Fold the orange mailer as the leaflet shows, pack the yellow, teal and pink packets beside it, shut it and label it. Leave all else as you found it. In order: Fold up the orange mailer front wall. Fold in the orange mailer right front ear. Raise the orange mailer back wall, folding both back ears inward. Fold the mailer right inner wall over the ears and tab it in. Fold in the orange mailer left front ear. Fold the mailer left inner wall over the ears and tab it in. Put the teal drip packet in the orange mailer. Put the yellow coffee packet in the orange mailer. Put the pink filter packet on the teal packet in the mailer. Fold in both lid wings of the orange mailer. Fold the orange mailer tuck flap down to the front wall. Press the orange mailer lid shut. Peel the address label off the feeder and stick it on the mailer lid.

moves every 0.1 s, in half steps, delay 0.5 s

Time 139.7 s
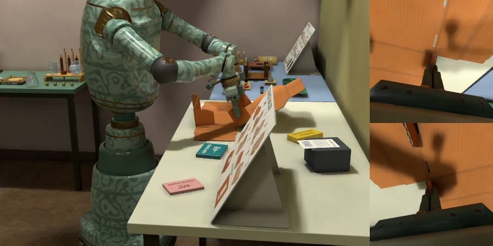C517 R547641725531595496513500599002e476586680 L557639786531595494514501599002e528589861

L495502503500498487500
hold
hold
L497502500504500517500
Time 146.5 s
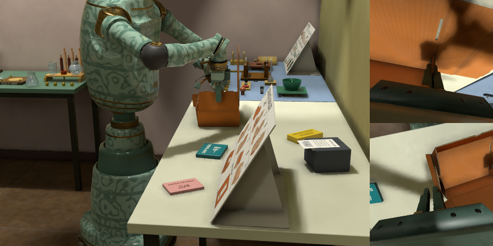C517 R528623723501600509515491599019e475568669 L545647791544590494514500599002e521595867

R502544513495500475500
R504542514493500471496
R504542514493498471500
R504544511492498472493
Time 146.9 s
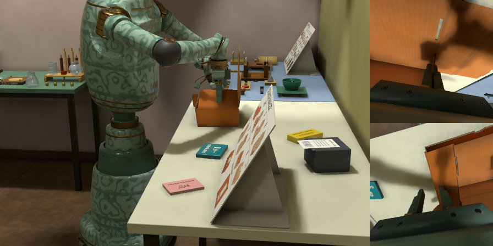C517 R529627729505600499515500599036e480569674 L545647791544590494514500599002e521595867

R503546503488500471500
R501546496484500473496 L500506500500500494500
R500544494483498480500
R500540494484498489500
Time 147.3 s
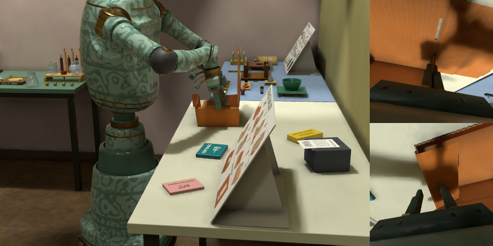C517 R530636732527596495514501599036e477577674 L545647791544589493515500599002e521596867

R500528494490498494497
R498518496496500499490
R497512495499500502490
R498508496500500500490
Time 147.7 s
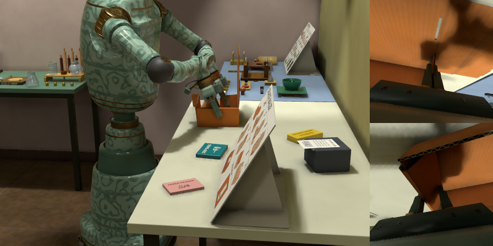C517 R530645732544589485515509599033e474585677 L545647791545589493514500599002e521596867

R498506496504502498490
R500506497511502499493
R500504494511502499500
R502504491508504499500
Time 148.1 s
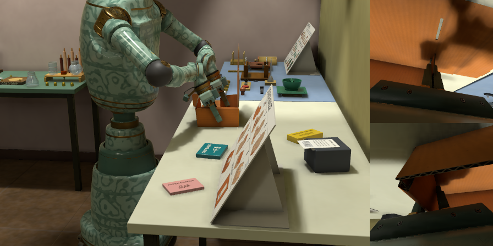C517 R530647731545588484514511598021e473586677 L545647791545589494514500599002e521596867

R504504493504504498500
hold
hold
R501510493497502500496 L500500500500500503500
